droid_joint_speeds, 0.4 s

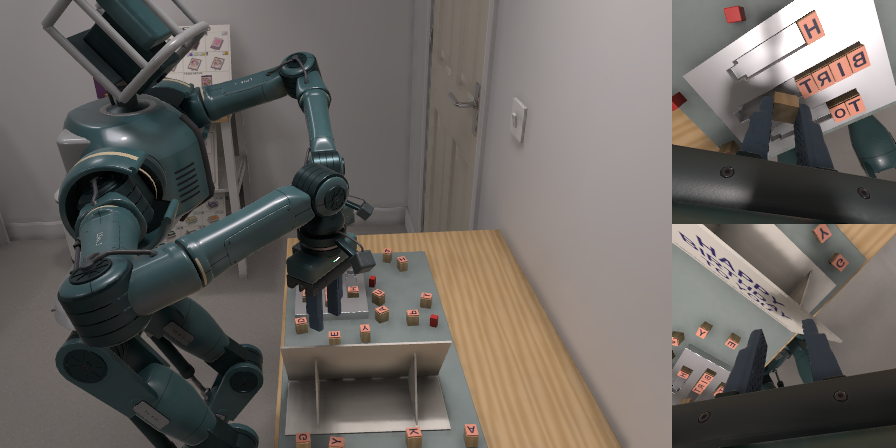R joints 114 78 -100 114 -80 100 74, 377 -372 196, 0 1 -100, -62 -78 0, 35. L joints 106 6 -113 98 -76 68 42, 394 -33 82, 1 0 -100, -69 -72 -1, 21. Torso joints 343. Base. Camera 373 -1108 751, 3 88 -48, 100 -5 -3

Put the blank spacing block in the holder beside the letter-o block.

[-0.33, 0.26, -0.12, -0.38, -0.32, -0.32, 1.01, 0.68, -0.09, -0.10, 0.12, 0.19, -0.16, 0.05, -1.23, 1.00, -0.001, 0.000, 0.000, 0.000]
